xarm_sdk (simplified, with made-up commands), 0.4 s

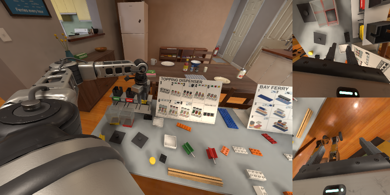R 271 -259 260, 0 0 -100, 0 -100 0, 110. L 407 405 201, 1 0 -100, 98 21 1, 32. Base. Head 45 38. Camera 101 61 579, 56 56 -61, 71 -71 0
right.set_servo_cartesian([271.0, -259.4, 260.1, 180.0, 0.0, 0.0])
right.set_gripper_position(850)
left.set_servo_cartesian([407.1, 405.2, 200.7, 179.7, 0.0, 101.9])
left.set_gripper_position(245)
base.move(0.0, 0.0, 0.0)
head.move(45.0, 37.9)

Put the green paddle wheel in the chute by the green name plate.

right.set_servo_cartesian([270.9, -259.4, 260.2, 180.0, 0.0, 0.0])
left.set_servo_cartesian([413.2, 307.5, 180.7, 180.0, 0.2, 92.9])
